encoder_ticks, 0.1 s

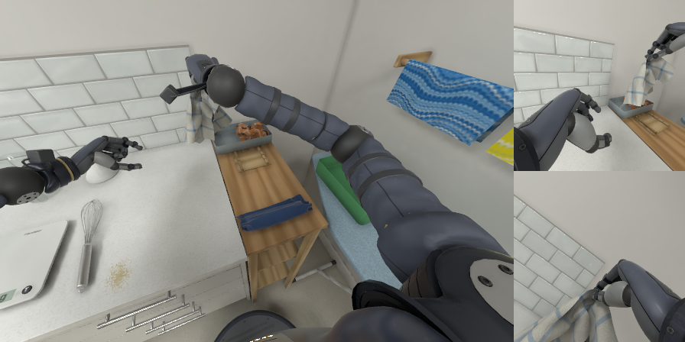R joints 79 26 -61 102 14 -70 59, 684 -49 1242, 69 11 -71, 71 10 70, 0, tips 15 41 126, 17 54 126, 6 45 63, -10 43 56, -22 42 51. L joints 119 53 -140 101 70 13 77, 614 162 1100, 15 -76 -63, -93 10 -35, 29, tips 15 -16 124, 15 -78 125, 7 -43 74, -10 -41 66, -21 -39 59. Torso joints 729. Base. Head -20 46. Camera 126 -28 1442, 66 -24 -72, -34 -94 0
2943,2347,1352,3205,2212,1251,2725,0,15,41,126,17,54,126,6,45,63,-10,43,56,-22,42,51,3404,2652,452,3197,2842,2198,2928,29,15,-16,124,15,-78,125,7,-43,74,-10,-41,66,-21,-39,59,729,0,0,2048,1820,2568

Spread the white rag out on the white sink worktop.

2937,2343,1351,3239,2200,1231,2737,0,18,69,114,21,26,113,6,45,63,-10,44,56,-21,41,51,3403,2665,452,3200,2809,2210,2971,29,15,-16,124,15,-77,125,7,-43,74,-10,-40,66,-21,-39,59,728,0,0,2048,1820,2568
